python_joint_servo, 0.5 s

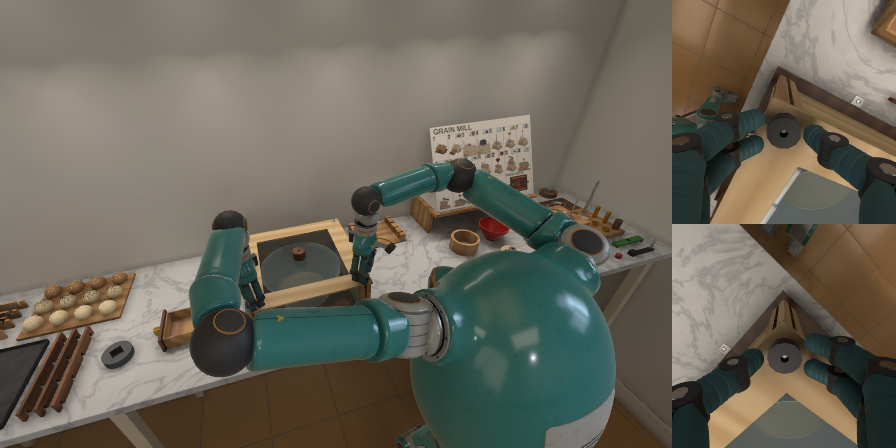R joints 121 10 -73 83 109 -89 -30, 296 179 1070, -1 0 -100, -63 78 0, 32, tips 0 -25 146, 12 24 147, -12 23 147. L joints 76 115 -63 108 -69 89 32, 331 498 1070, 0 0 -100, 95 31 0, 30, tips 0 24 145, 12 -23 147, -12 -24 146. Torso joints 479. Base. Camera -294 490 1687, 77 -30 -56, -38 -92 -4
right.servo_j([2.110, 0.176, -1.268, 1.454, 1.899, -1.556, -0.524])
right.gripper.move(0.032)
right.move_thumb(0.000, -0.025, 0.146)
right.move_index(0.012, 0.024, 0.147)
right.move_middle(-0.012, 0.023, 0.147)
left.servo_j([1.326, 2.006, -1.104, 1.880, -1.212, 1.553, 0.552])
left.gripper.move(0.030)
left.move_thumb(0.000, 0.024, 0.145)
left.move_index(0.012, -0.023, 0.147)
left.move_middle(-0.012, -0.024, 0.146)
torso.move(0.479)
base.move(0.000, 0.000, 0.000)

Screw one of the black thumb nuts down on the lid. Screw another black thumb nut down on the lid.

right.servo_j([2.042, 0.145, -1.188, 1.446, 1.813, -1.638, -1.595])
right.gripper.move(0.031)
right.move_middle(-0.012, 0.023, 0.146)
left.servo_j([1.462, 1.996, -1.234, 1.881, -1.230, 1.573, 1.677])
left.move_index(0.012, -0.023, 0.146)
left.move_middle(-0.012, -0.023, 0.146)
